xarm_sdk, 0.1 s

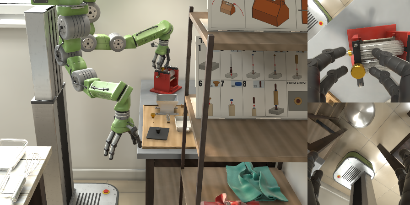R 315 -493 87, 0 0 -100, -76 -65 0, 126, tips 18 -74 147, 18 74 147, -18 74 147, -18 -74 147. L 484 368 171, -9 9 -99, 63 78 1, 40, tips 18 28 146, 18 -28 147, -18 -27 147, -18 27 146. Base. Camera 429 -1801 869, 1 92 -40, 100 0 2
right.set_servo_cartesian([315.3, -492.8, 86.8, 180.0, -0.2, -49.5])
right.set_gripper_position(850)
right.move_thumb(18.4, -73.9, 146.7)
right.move_index(18.4, 73.7, 146.7)
right.move_middle(-18.4, 73.7, 146.7)
right.move_ring(-18.4, -73.7, 146.7)
left.set_servo_cartesian([484.1, 368.2, 170.5, 179.4, -7.5, 140.9])
left.set_gripper_position(271)
left.move_thumb(18.4, 28.0, 146.2)
left.move_index(18.4, -28.3, 146.5)
left.move_middle(-18.4, -27.0, 146.7)
left.move_ring(-18.4, 27.0, 146.5)
base.move(0.0, 0.0, 0.0)

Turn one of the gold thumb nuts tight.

right.set_servo_cartesian([315.3, -492.7, 87.0, 180.0, -0.2, -49.5])
right.move_index(18.4, 73.6, 146.7)
right.move_middle(-18.4, 73.6, 146.7)
right.move_ring(-18.4, -73.6, 146.7)
left.set_servo_cartesian([480.8, 360.4, 170.9, 179.8, -7.7, 170.2])
left.set_gripper_position(266)
left.move_thumb(18.4, 28.2, 146.2)
left.move_index(18.4, -27.6, 146.5)
left.move_middle(-18.4, -26.9, 146.7)
left.move_ring(-18.4, 26.9, 146.5)
base.move(-0.2, -0.3, 0.0)
